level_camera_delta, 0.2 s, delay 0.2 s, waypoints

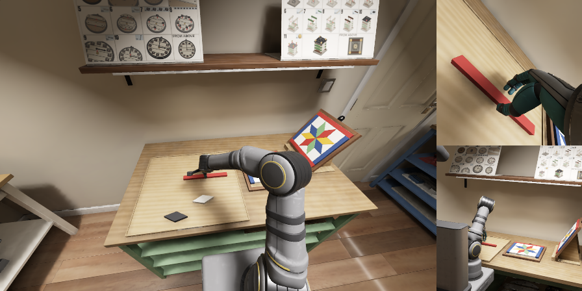R -68 606 498, 0 100 0, -11 0 99, 30, tips 13 18 104, 20 61 105, 5 61 105. Base. Camera 645, 0 64 77, 100 0 0

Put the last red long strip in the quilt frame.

R500514500500500500487t500507500i500493500m500494500 B500499500
